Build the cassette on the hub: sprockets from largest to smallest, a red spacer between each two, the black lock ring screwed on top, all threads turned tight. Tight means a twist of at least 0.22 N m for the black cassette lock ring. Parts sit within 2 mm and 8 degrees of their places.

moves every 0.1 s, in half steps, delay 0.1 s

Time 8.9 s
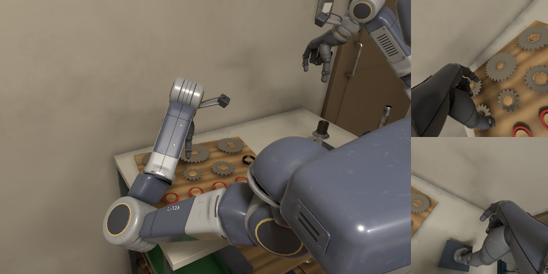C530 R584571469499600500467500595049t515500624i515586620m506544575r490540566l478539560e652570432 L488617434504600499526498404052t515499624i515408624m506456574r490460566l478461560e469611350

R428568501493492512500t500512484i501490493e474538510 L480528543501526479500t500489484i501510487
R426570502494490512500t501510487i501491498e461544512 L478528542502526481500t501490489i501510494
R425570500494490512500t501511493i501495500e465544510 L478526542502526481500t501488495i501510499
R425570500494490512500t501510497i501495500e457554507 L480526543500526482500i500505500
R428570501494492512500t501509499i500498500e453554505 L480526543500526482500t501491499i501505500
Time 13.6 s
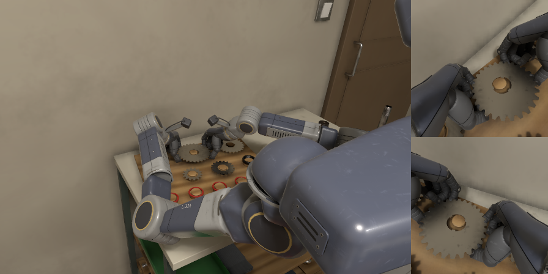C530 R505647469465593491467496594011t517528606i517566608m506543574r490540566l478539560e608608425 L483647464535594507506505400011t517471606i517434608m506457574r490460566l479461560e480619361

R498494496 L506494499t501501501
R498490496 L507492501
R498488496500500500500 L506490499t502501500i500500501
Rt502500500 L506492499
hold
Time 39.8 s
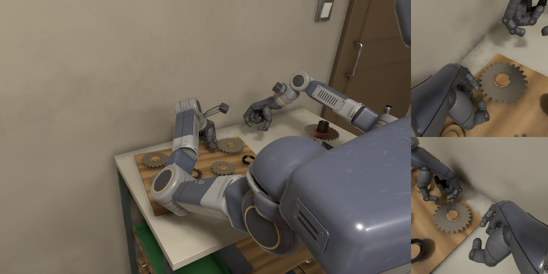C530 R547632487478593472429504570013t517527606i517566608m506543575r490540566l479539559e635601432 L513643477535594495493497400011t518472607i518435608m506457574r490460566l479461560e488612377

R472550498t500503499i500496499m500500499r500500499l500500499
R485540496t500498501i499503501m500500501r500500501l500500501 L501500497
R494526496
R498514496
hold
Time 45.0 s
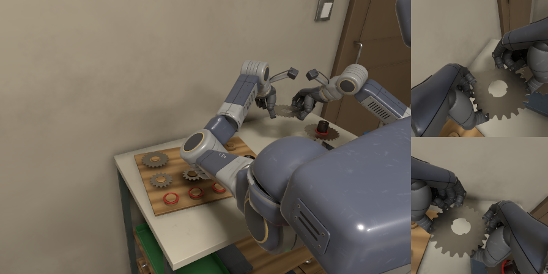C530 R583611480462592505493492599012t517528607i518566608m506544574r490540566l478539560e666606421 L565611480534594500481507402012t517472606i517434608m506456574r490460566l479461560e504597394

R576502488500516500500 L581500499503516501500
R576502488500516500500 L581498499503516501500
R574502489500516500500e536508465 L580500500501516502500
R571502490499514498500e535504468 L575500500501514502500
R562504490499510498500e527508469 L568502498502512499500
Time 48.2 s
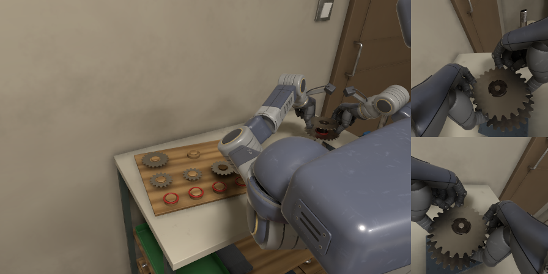C530 R615621477464592516515488598012t518528607i518566608m506544574r490540566l478539560e681620399 L598621481533594497460511409011t518472607i517434608m506456574r490460566l479461560e525598399

R496514497 L499512498
R503510496 L495506498
R509504496m500500501 L489502501t501499500
R513502496 L482500504i500500499
R517502494 L478500506t500500501m500499500
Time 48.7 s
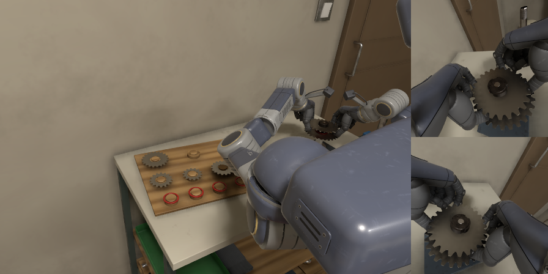C530 R616623476464592516515489598011t518529607i518566608m506544574r490540566l478539560e681621397 L598623482533594497460511409010t517471606i517435608m506457574r490460566l479461560e525599399

R520500495 L478500506i500499500
R522498494t499500499 L477498507i500500501
R523494493e513490489 L477492507t500501500
R522490494t499499500 L478488506
R513492496 L486492502
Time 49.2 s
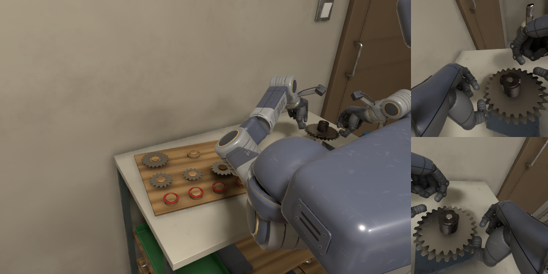C530 R622623475465592516514489598011t518529606i518566608m506544575r490540566l478539560e684622394 L592622484533594497460511409011t517471607i518434608m506456574r490460566l479461560e523598398

L493498499
hold
hold
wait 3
L497502495
hold
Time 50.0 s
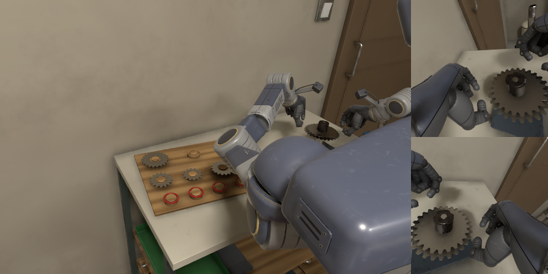C530 R624622475465592516514489598012t517528606i518566608m506544575r490540566l478539560e684621393 L590621485533594497460511409011t517472607i518435608m506456574r490460566l479461560e523597399

hold
hold
Rt500499501i500501502
Rt501493509i499509511m499501511
Rt502481517i500522517m499513533
Rt501468516i503534514m499543547
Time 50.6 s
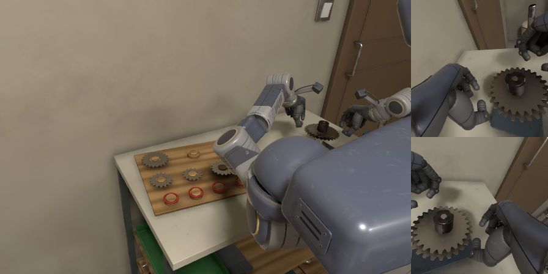C530 R624622475465592516514489598018t518524612i517572615m506543581r490540566l478539560e684621393 L590621484533594497460511409011t517472607i518435608m506456574r490460566l479461560e522598398

Rt498468508i506529505m500557538
Ri506516499m501543517
Rt497490498m501525502
Rm501511500
Rm501507500
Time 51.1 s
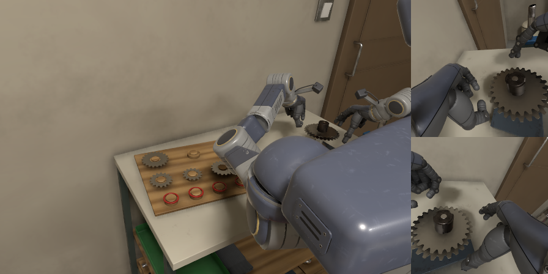C530 R624622475465592516514489598096t516489623i523605624m506601625r490540566l478539560e684621393 L590621485533594497460511409011t517472607i518435608m506456574r490460566l479461560e522598398

hold
hold
R499498498 L496500497
R499488498 L487500504
R499474498t500509501i500493501m500496499 L473500508
R496450497t500517501i500484501m500488499 L453500505e477494498
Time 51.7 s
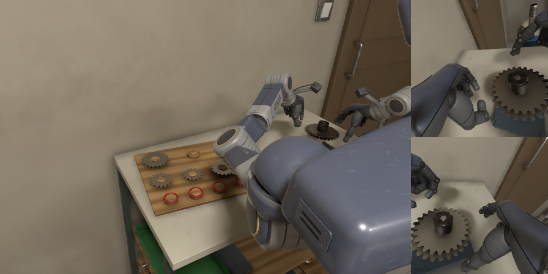C530 R624620475465592516515489598096t515488623i523605624m507606626r490540566l478539560e685620394 L588621486533594497460511409011t517472607i518435608m506456574r490460566l479461560e522598399

R496432495m500488500 L434500492
R486434489499498498500t499513500i500488500m500487500 L421500469500496500500
R470446483501496497500i500489500m500487500e501452539 L415500448500492500500
R446468470502490495500t500508500i500494500m500488500e493462537 L412500440500488500500
R427492459500484491500t500505500i500495500m500495500e481476538 L411500439500486500500
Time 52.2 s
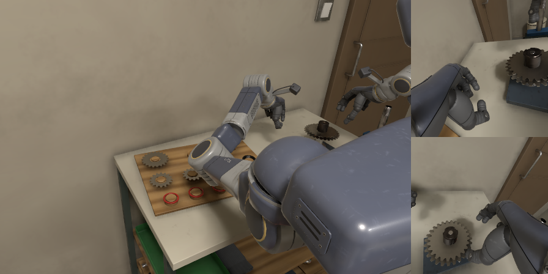C530 R619604473466593516512488599062t515508624i523584625m507586625r490540566l478539560e686609403 L569621479533594499464512407011t517472607i518435608m506456574r490460566l479461560e507603393

R413504453499480489500t500502500i500499500m500500501e472478544 L411502439498484501500
R408506451499478489500t500507500i500496500m500498500r500500499l501500499e464474550 L412502440497484499500
R405508450499476489500t500501500i500499500m500498500r500500499l501500500e458474551 L412502440499484498500
R405514450501476488500t500506500i500497500m500496499l500500499e449476551 L412502440500484500500
R408520451500478487500t500498500i500501500m500499500r500500501l500500501e445478551 L411502439498486501500
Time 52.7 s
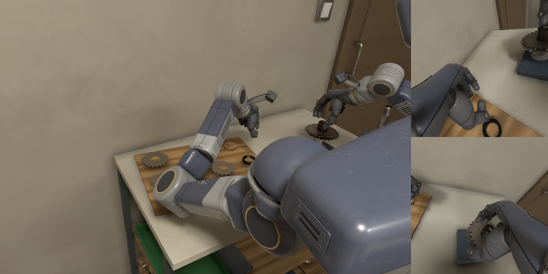C530 R595605460473596509490488599051t515515624i523580625m507581625r490540566l479539559e678603414 L544621463533594504479512403012t517472607i518435608m506456574r490460566l479461560e489613377

R410526452498478487500t500498500l500500501e438484547 L412502440498484501500
R410532452499476489500l501500500e438486541 L412500440498484501500
R413536453501476488500 L412500440498484501500
R413536453501478488500 L414500441500484500500e473516435
R413538453501478488500 L414502441500484500500e477512433
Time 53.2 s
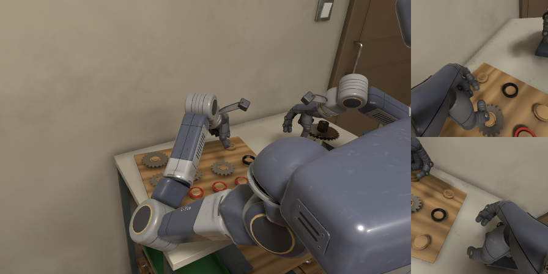C530 R570614447484599504468491594052t515513624i523581625m507581625r490540567l479539560e661598427 L519621447532594509495511401012t517472607i518435608m506456574r490460566l479461560e479620358

R413538453499476489500 L414502441498486501500
R413538453499476489500 L412500442498486501500
R416538454501478488500e414490515 L414500441500484500500
R416538454501478488500e416490509 L414502441500484500500
R422538457500482491500e421496502 L420502445498486501500
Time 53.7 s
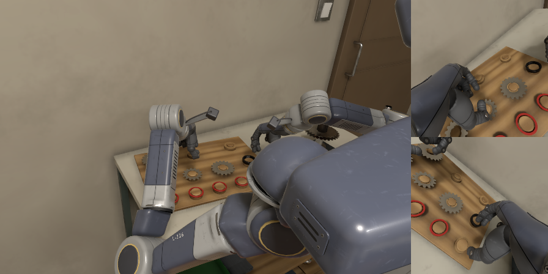C530 R546624434495600502447496585052t515513624i523581625m507581625r490540567l479539560e638597433 L495621431530594514510512401012t517472607i518435608m506456574r490460566l479461560e475625340

R434540463499486494500e432500497 L428500450498488501500
R457544474 L441500460500492500500
R477544484500496500500 L456500468
R492534493 L472500478
R501522497 L485500487
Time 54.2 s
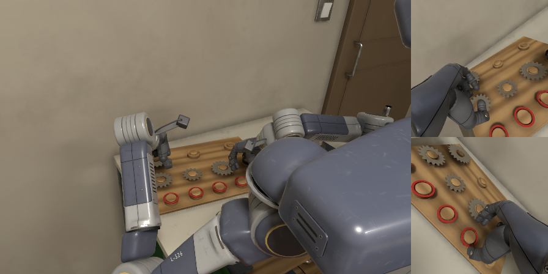C530 R533635427500600501439499579052t515513624i523581625m507581625r490540567l479539560e622598432 L478621420529594516518511402012t517472607i518435608m506456574r490460566l479461560e476627329

R502512499 L493500495
hold
hold
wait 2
R504500500
L505502502
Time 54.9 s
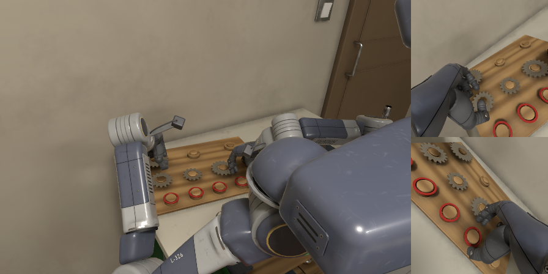C530 R532637427500600501439499579052t515513624i523581625m507581625r490540567l479539560e622600432 L476621419529594516517511402012t517472607i518435608m506456574r490460566l479461560e475627328

R504500500
L504500500
L504500498
hold
R502502499
R502508499
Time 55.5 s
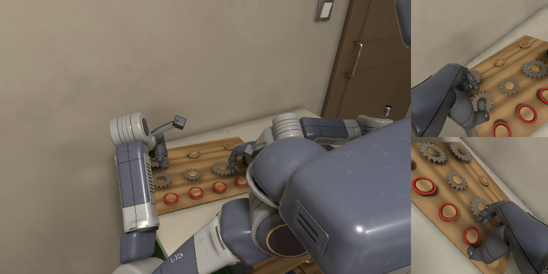C530 R533637427499600501439499579052t515513624i523581625m507581625r490540567l479539560e623600432 L476621419529594516517511402012t517472607i518435608m506456574r490460566l479461560e475627328

R504514498
R504518498
R502520499
R502516499
R504512498
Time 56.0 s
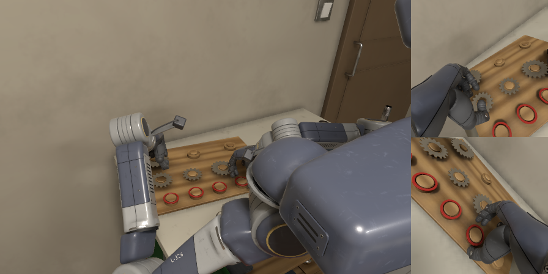C530 R533641427500600501439499579052t515513624i523581625m507581625r490540567l479539560e623602431 L476621419529594516517511402012t517472607i518435608m506456574r490460566l479461560e475627328

hold
R502502499
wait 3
Rt500504500i500496500m500496500
Rt500505500i500495500m500495500
R502500499t500505500m500495500
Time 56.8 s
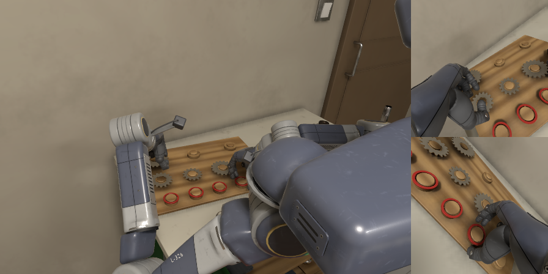C530 R533642427499600501439499579051t515514624i523580625m507580625r490540567l479539560e624603431 L476621419529594516517511402012t517472607i518435608m506456574r490460566l479461560e475627328

Rt500504500i500495500m500495500
Rt500504500i500496500m500496500
Rt500501500i500499500m500499500r500500499
Rt500506499i500498499m500498499r500500498l500500499
Rt501511498i500496499m500496498r500500497l500500497
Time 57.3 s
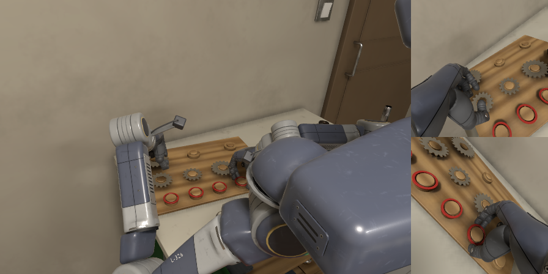C530 R533642427499600501439499579041t515518624i523574625m506574625r490540566l479539560e623603431 L476621419529594516517511402012t517472607i518435608m506456574r490460566l479461560e475627328

Rt501512498i500495499m500495498r500500497
Rt501512498i500494500m500493499r500500497l501500497
Ri499494499r500500497l501501497
Rt501512498r500500497
Ri499494499r500500497l500500498
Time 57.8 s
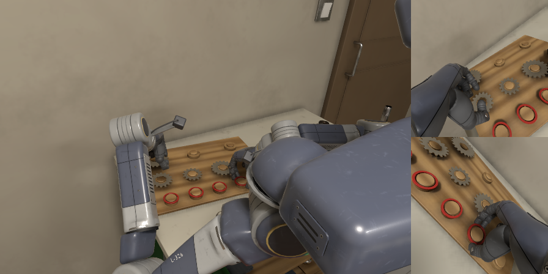C530 R533642427499600501439499579038t515520624i524573625m507573625r490540562l479539556e623603431 L476621419529594516517511402012t517472607i518435608m506456574r490460566l479461560e475627328

R504500498r500500497l500500498
R504494498
R502486499
R502476499r500501498l500501499e496480506
R506466499e499476507
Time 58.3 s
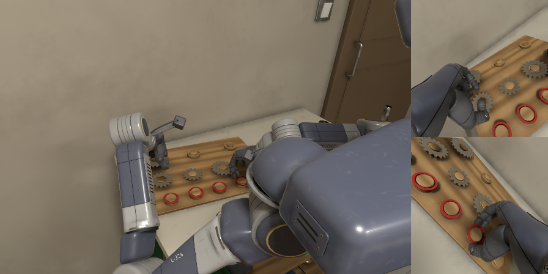C530 R533640427499600501439499580038t515520624i524573625m507573625r490540558l479540553e623602431 L476621419529594516517511402012t517472607i518435608m506456574r490460566l479461560e475627328

R520450508e511474508
R535438521t501512498r499501499l500501499e528470511
R558442537e554474510
R578454547e578484505
R584462551t501511498r500502499e586488499
